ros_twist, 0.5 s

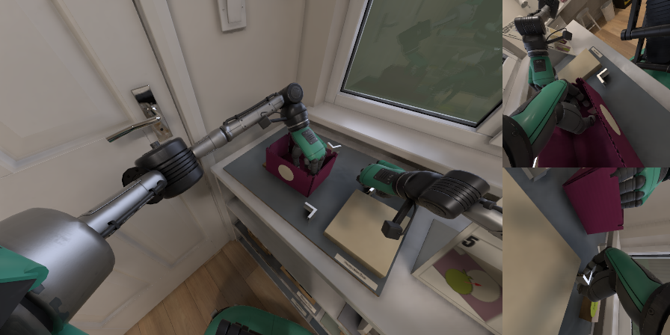R 555 -205 38, 42 -34 -84, 63 78 -1, 12, tips 15 27 124, 15 65 125, 7 44 74, -10 40 66, -22 39 59. L 542 -5 69, -3 2 -100, 56 83 0, 11, tips 15 -28 124, 15 -66 126, 7 -43 74, -10 -40 66, -22 -39 59. Base. Camera 178 26 456, 65 24 -72, 28 -96 -6

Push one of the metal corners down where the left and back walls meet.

right_twist: {linear: {x: 0.000, y: 0.000, z: 0.000}, angular: {x: 0.00, y: 0.00, z: 0.00}}
right_gripper: {position: 0.012}
right_thumb: {thumb_x: 0.000, thumb_y: 0.000, thumb_z: 0.000}
right_index: {index_x: 0.000, index_y: 0.000, index_z: 0.000}
right_middle: {middle_x: 0.000, middle_y: 0.000, middle_z: 0.000}
right_ring: {ring_x: 0.000, ring_y: 0.000, ring_z: 0.000}
right_little: {little_x: 0.000, little_y: 0.000, little_z: 0.000}
left_twist: {linear: {x: 0.000, y: 0.000, z: -0.052}, angular: {x: 0.00, y: 0.00, z: 0.00}}
left_gripper: {position: 0.012}
left_thumb: {thumb_x: 0.000, thumb_y: 0.000, thumb_z: 0.000}
left_index: {index_x: 0.000, index_y: 0.000, index_z: 0.000}
left_middle: {middle_x: 0.000, middle_y: 0.000, middle_z: 0.000}
left_ring: {ring_x: 0.000, ring_y: 0.000, ring_z: 0.000}
left_little: {little_x: 0.000, little_y: 0.000, little_z: 0.000}
cmd_vel: {linear: {x: 0.000, y: 0.000}, angular: {z: 0.000}}
